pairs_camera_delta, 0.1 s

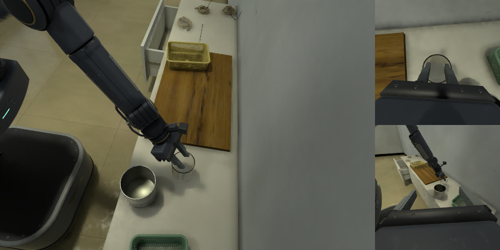R -368 182 307, 63 -38 68, 76 48 -44, 110. L -15 114 703, 48 65 59, -33 76 -56, 35. Camera 1157, 9 -57 -82

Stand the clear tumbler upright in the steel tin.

R: position x=+0 y=+0 z=+0 rotation rx=+0.0 ry=+0.0 rz=-0.1 | L: position x=+0 y=+8 z=+11 rotation rx=+0.0 ry=+0.1 rz=-0.1
